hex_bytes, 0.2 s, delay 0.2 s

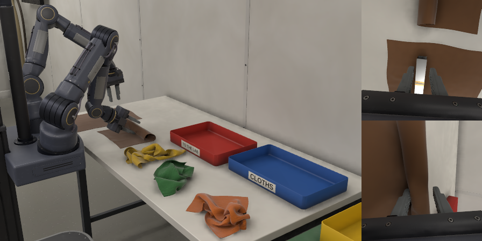R -224 668 1845, 69 56 46, 46 -83 31, 43. L -337 582 2029, 8 100 5, -83 10 -55, 30. Base. Camera 1504, -1 33 94, 100 2 0

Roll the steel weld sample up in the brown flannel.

8067FD79E800800800A54800800800800800800B90800800800
